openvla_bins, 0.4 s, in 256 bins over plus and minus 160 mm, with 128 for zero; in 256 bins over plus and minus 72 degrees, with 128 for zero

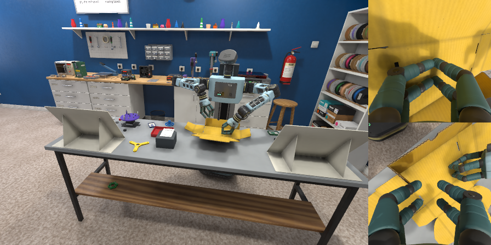R 191 -55 1382, 31 93 18, 66 -8 -75, 25, tips 19 -20 131, 19 21 131, -19 20 131, -19 -20 131. L 307 77 1348, -52 70 48, -80 -60 -1, 0, tips 19 11 131, 19 0 125, -19 0 124, -19 11 131. Base. Camera 637, 2 -91 -42

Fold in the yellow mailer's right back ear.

108 134 115 138 152 121 56 128 128 128 128 128 128 128 128 128 128 128 128 128 128 128 128 128 128 0 128 128 128 128 128 128 128 128 128 128 128 128 128 128 128
